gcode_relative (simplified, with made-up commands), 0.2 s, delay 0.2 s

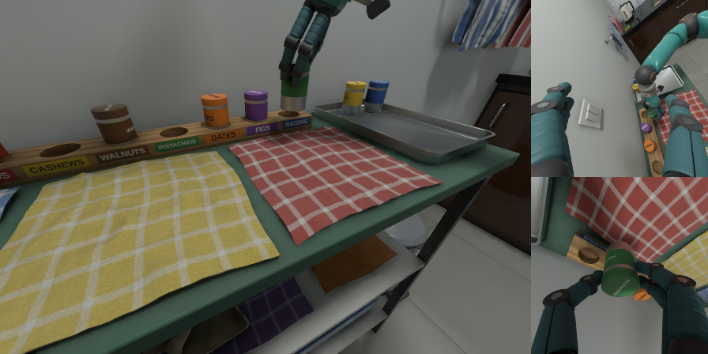R 519 -268 128, 27 22 -94, -63 77 0, 40, tips 0 -29 145, 12 28 146, -12 28 147. L 468 -160 499, 25 -87 -43, -78 8 -62, 126, tips 0 75 145, 12 -74 147, -12 -74 147. Base. Head -26 34. Camera 181 -39 176, 75 -37 -55, -44 -90 0

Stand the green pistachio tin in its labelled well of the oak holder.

T1 G91 G1 X1.3 Y34.7 Z-0.1 A0.0 B0.0 C0.4 S25.2
